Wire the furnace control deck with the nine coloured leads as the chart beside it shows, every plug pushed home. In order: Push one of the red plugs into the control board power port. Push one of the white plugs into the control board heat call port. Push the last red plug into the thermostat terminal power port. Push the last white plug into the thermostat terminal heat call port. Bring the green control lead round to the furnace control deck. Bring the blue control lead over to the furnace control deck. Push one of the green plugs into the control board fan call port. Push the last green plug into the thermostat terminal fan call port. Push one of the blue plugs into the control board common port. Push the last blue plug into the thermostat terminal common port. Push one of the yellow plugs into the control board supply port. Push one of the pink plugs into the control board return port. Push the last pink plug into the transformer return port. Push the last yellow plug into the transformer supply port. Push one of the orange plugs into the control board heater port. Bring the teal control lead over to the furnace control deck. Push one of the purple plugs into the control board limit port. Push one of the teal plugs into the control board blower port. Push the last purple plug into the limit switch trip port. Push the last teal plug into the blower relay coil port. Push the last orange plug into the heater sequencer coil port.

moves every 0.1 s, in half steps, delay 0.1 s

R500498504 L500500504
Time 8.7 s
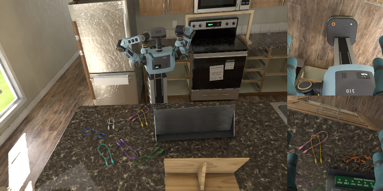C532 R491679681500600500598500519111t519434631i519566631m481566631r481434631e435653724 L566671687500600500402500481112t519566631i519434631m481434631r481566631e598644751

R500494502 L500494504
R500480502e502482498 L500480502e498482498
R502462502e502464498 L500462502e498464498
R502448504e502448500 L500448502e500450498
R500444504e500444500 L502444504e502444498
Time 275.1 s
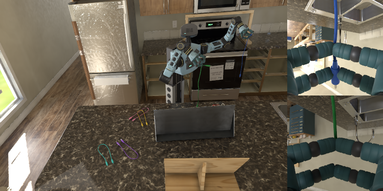C532 R598659597569558456554499584000t519496608i519506608m481504604r481495606e529696631 L731659721538558428589500547000t519504607i519493610m481490607r481510607e703693800

hold
hold
hold
hold
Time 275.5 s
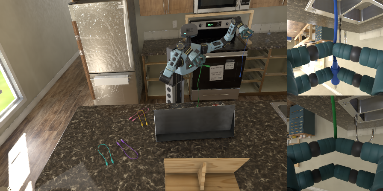C532 R598659597569558456554499584000t519496608i519506608m481504604r481495606e529696631 L731659721538558428589500547000t519504607i519493610m481490607r481510607e703693800

hold
hold
hold
hold
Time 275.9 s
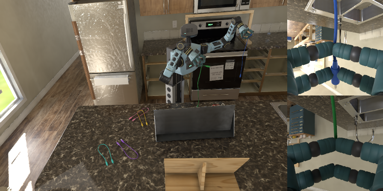C532 R598659597569558456554499584000t519496609i519506608m481504604r481495606e529696631 L731659721538558428589500547000t519504607i519493610m481490607r481510607e703693800

hold
hold
hold
hold
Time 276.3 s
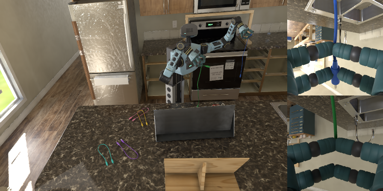C532 R598659597569558456554499584000t519496609i519506608m481504604r481495606e529696631 L731659721538558428589500547000t519504607i519493610m481490607r481510607e703693800

hold
R514502506500504500500
R534508509502510502500
R566514514502518504500
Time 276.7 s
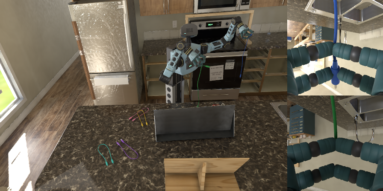C532 R598659597569558456554499584000t519496609i519506608m481504604r481495606e529696630 L731659721538558428589500547000t519504607i519493610m481490607r481510607e703693800

R597522519504524506500e562480484
R625528524504532506500e585476481
R643532528506536508500e600464485
R651534531506540508500e618454492
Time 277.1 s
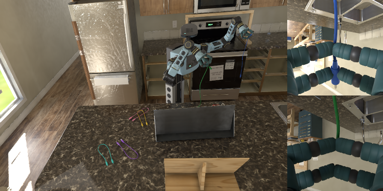C532 R611663599561561450564499577000t519496608i519506608m481504604r481495606e538694628 L731659721538558428588499547000t519504607i519493610m481490607r481510607e703693800

R655534531506540508500
R657534533506540506500e636448514
R657534531506540506500e641448528
R649538531506540506500e639456540
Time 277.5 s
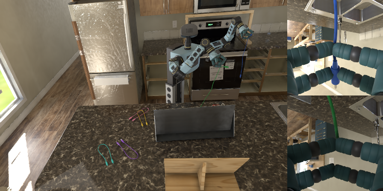C532 R636669603546566441579499561000t519496608i519506608m481504604r481495606e558687627 L731659721538558428588499547000t519504607i519493610m481490607r481510607e703693799

R635542528508540506500
R601554523514536506500
R556568514520530507500
R500588504528522511500
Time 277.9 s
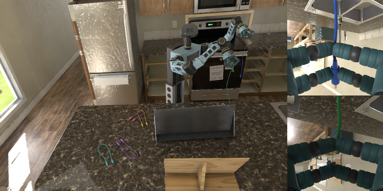C532 R658675607529571436591500542000t519496608i519506608m481504604r481495606e580680634 L731659721538558428588500547000t519504607i519493610m481490607r481510607e703693800

R450604494536514513500
R418614489542510515500e445548466
R401618485544510515500e419534463
R395618485546508515500e403514465
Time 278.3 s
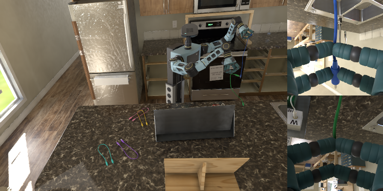C532 R655691607518583447594500533000t519496608i519506608m481504604r481495606e580686633 L731659721538558428589500546000t519504607i519493610m481490607r481510607e703693800

R392620487546508515500e393514469
R392620487544508513500e397528475
R391624485540508511500i500480481
R391626485534506509500
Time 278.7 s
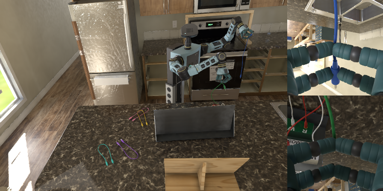C532 R639710605510594467596500528000t519496608i519506608m481504604r481495606e563689628 L731659721538558428589500546000t519504607i519493610m481490607r481510607e703693800

R393626483530506509500
R393626483526506507500
R395626483522506507500
R395626483520504505500
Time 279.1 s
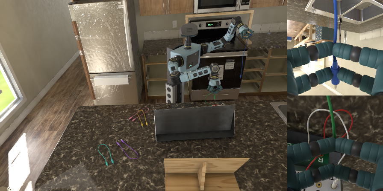C532 R622731603504599484597500525000t519496608i519506608m481504604r481495606e548698627 L731659721538558428589500546000t519504607i519493610m481490607r481510607e703693800

R395626483520504505500
R397624483520504503500
R399622483518504503500
R413614485516504504500
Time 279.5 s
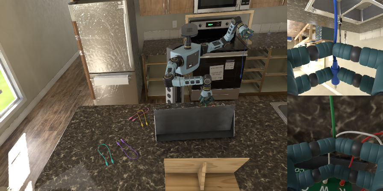C532 R606752600501600495597500523000t519496608i519506608m481504604r481495606e533704629 L731659721538558428589500546000t519504607i519493610m481490607r481510607e703693800

R428602488512504504500
R452586493
R470572497504502502500
R486560500
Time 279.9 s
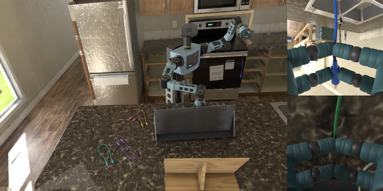C532 R594769598500600503598500521000t519496608i519506608m481504604r481495606e526707632 L731659721538558428589500546000t519504607i519493610m481490607r481510607e703693800

R492550500
R498536502
R498526502
hold
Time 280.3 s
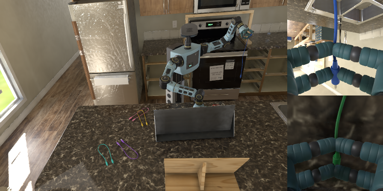C532 R592778598499600504598500520000t519496608i519506608m481504604r481495606e527709633 L731659721538558428589500546000t519504607i519493610m481490607r481510607e703693800

hold
hold
hold
Rm500487490
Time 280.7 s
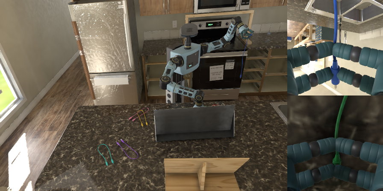C532 R592780598499600504598500520000t519496608i519506608m481504604r481495606e527710633 L731659721538558428589500546000t519504607i519493610m481490607r481510607e703693800

Rt500506493i500488489m500494496r500508493
Rt500491499i500505498m500509503r500492501
Rt500481502i500519502m500520506r500481504
Ri500520503m500521506r500480504
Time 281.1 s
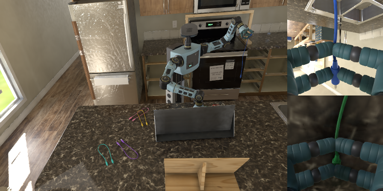C532 R592780598499600504598500520000t519494608i519506607m481505605r481494606e527710633 L731659721538558428589500547000t519504607i519493610m481490607r481510607e703693800

Rt500485502r500485503
Ri500508501
Rm500503500
Rt500499500
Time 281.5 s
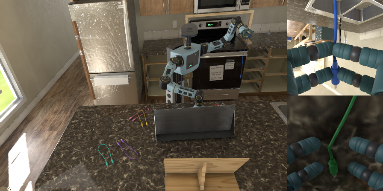C532 R592780598499600504598500520033t519475610i519524610m481525610r481475610e527710633 L731659721538558428589500547000t519504607i519493610m481490607r481510607e703693800

hold
hold
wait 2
R498488502
R498474506
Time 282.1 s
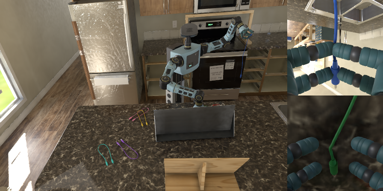C532 R592780598499600504598500520035t519474610i519526610m481526610r481474610e527710633 L731659721538558428589500547000t519504607i519493610m481490607r481510607e703693800

R496454512
R495442520
R493442524
R495452524
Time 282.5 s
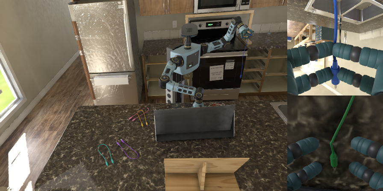C532 R592773600499600503598500520035t519474610i519526610m481526610r481474610e525708633 L731659721538558428589500546000t519504607i519493610m481490607r481510607e703693800

R495470516
hold
R498492504
hold
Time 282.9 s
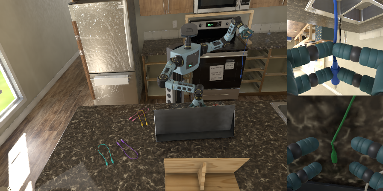C532 R591768602499600503598500520035t519474610i519526610m481526610r481474610e523706634 L731659721538558428589500547000t519504607i519493610m481490607r481510607e703693800

hold
hold
R498506496504500500500
R500512490510498502500
R501520482516498504500
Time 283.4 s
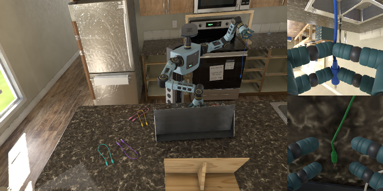C532 R591768602499600504598500520035t519474610i519526610m481526610r481474610e523706634 L731659721538558428589500546000t519504607i519493610m481490607r481510607e703693800

R501526476520496503500
R501526476520496503500
R499522480516498504500
R500512488510498502500
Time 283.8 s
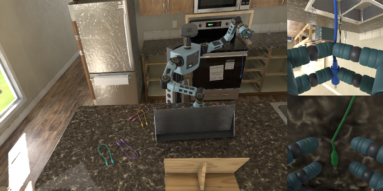C532 R592772599497599514598500522035t519474610i519526610m481526610r481474610e529708632 L731659721538558428589500547000t519504607i519493610m481490607r481510607e703693800

hold
hold
hold
hold
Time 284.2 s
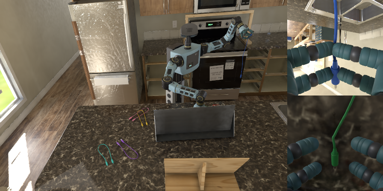C532 R592773597496598519597499523035t519474610i519526610m481526610r481474610e531710631 L731659721538558428589500547000t519504607i519493610m481490607r481510607e703693800

hold
R498506502t500504499i500496499m500496499r500504499
R498514502500500502500
R498528502
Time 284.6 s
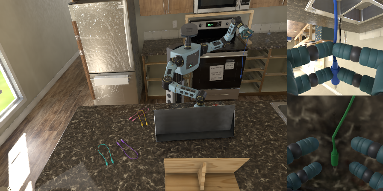C532 R592773597496598519597499523034t519475610i519525610m481525610r481475610e531710631 L731659721538558428589500547000t519504607i519493610m481490607r481510607e703693800

R498538502t500505500i500494500m500494500r500505500
R498538500t500505500i500495500m500495500r500505500
R496532502t500505500i500495500m500495500r500505500
R498520502t500505500i500495500m500495500r500505500
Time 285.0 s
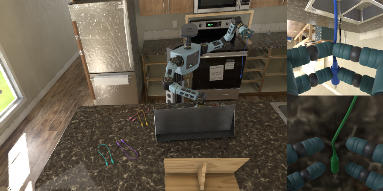C532 R592779597495598519597500523022t519481609i519519609m481520609r481480609e533711631 L731659721538558428589500547000t519504607i519493610m481490607r481510607e703693800

R498510502t500505500i500495500m500495500r500505500
Rt500505500i500495500m500495500r500505500
Rt500505500i500495500m500495500r500505500
Rt500505500i500495500m500495500r500505500
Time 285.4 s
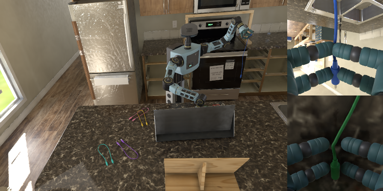C532 R591781597495598519597500523011t519487609i519514609m481514609r481486609e533712631 L731659721538558428589500546000t519504607i519493610m481490607r481510607e703693800

Rt500505500i500495500m500500499r500500499
Rt500505500i500495500r500499500
Rt500505500i500494499m500500499
Rt500505500i500494499
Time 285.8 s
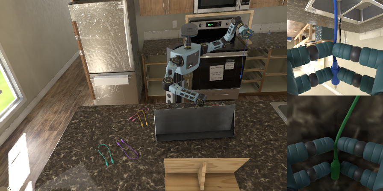C532 R591781597495598519597500523001t519492610i519510610m481513610r481487609e533712631 L731659721538558428589500547000t519504607i519493610m481490607r481510607e703693800

Rt500503497i500494495m500495497r500505497
Rt500509492i500485487m500486490r500514490
Rt500514486i500478478m500480482r500521482
Rt500515486i500478477m500479481r500521481
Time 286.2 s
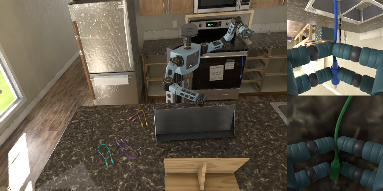C532 R591781597495598519597500523000t519493610i519509611m481512609r481488608e533712631 L731659721538558428589500547000t519504607i519493610m481490607r481510607e703693800

hold
Rt500512489i500481481
hold
hold
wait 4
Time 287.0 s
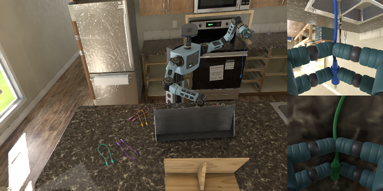C532 R591781597495598519597500523000t519495608i519506608m481511608r481490608e533712631 L731659721538558428589500547000t519504607i519493610m481490607r481510607e703693800

hold
hold
hold
hold
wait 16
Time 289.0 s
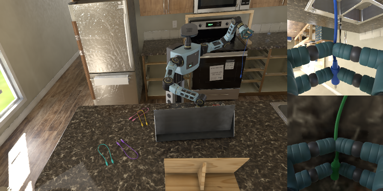C532 R591781597495598519597500523000t519495608i519506608m481511608r481490608e533712631 L731659721538558428589500547000t519504607i519493610m481490607r481510607e703693800

hold
hold
hold
hold
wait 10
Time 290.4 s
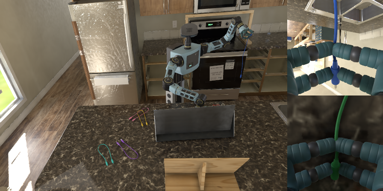C532 R591781597495598519597500523000t519496608i519506608m481511608r481490608e533712631 L731659721538558428589500547000t519504607i519493610m481490607r481510607e703693800

hold
hold
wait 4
Rr500519482
hold
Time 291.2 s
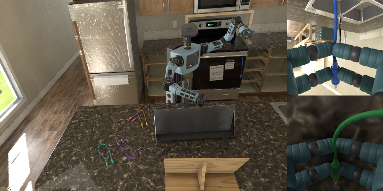C532 R591781597495598519597500523000t519496607i519505608m481511608r481490608e533712631 L731659721538558428589500546000t519504607i519493610m481490607r481510607e703693800

hold
hold
hold
hold
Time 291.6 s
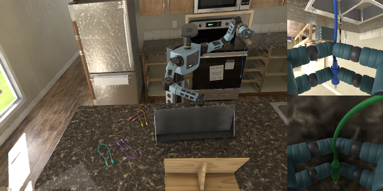C532 R591781597495598519597500523000t519496607i519505608m481511608r481490608e533712631 L731659721538558428589500547000t519504607i519493610m481490607r481510607e703693800

hold
hold
hold
hold
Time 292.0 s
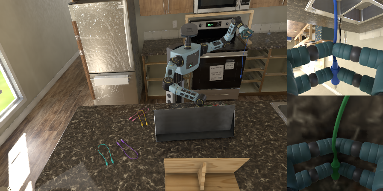C532 R591781597495598519597500523000t519496607i519505608m481511608r481490608e533712631 L731659721538558428589500547000t519504607i519493610m481490607r481510607e703693800

hold
hold
hold
hold
hold
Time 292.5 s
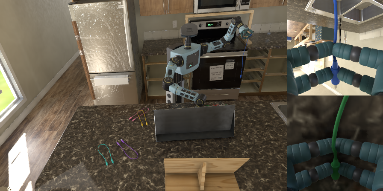C532 R591781597495598519597500523000t519496607i519505608m481511608r481490608e533712631 L731659721538558428589500547000t519504607i519493610m481490607r481510607e703693800

hold
hold
hold
hold
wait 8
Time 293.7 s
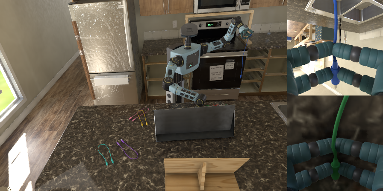C532 R591781597495598519597500523000t519496607i519505608m481511608r481490608e533712631 L731659721538558428589500547000t519504607i519493610m481490607r481510607e703693800

hold
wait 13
R498492500498502500500
R498478500
R502452498492506498500
